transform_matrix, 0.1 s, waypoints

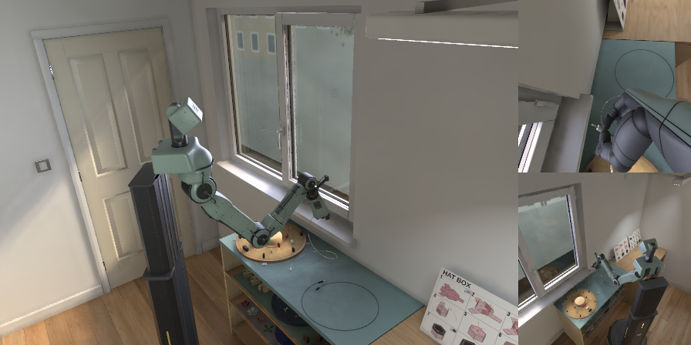R 612 384 326, 10 77 -63, 35 -62 -70, 0, tips 22 44 128, 25 65 131, 8 54 76, -13 52 67. Base. Camera 434 -1442 1381, -7 91 -41, 100 5 -6
matrix: 0.930 0.354 0.098 0.612 0.154 -0.618 0.771 0.384 0.334 -0.702 -0.629 0.326; gripper: 0.000; thumb: 0.022 0.044 0.128; index: 0.025 0.065 0.131; middle: 0.008 0.054 0.076; ring: -0.013 0.052 0.067
base: 0.000 0.000 0.000

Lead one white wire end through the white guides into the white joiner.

matrix: 0.915 0.389 0.108 0.622 0.123 -0.524 0.843 0.384 0.384 -0.758 -0.527 0.376; thumb: 0.025 0.059 0.120; index: 0.028 0.049 0.121
base: 0.000 0.000 0.001
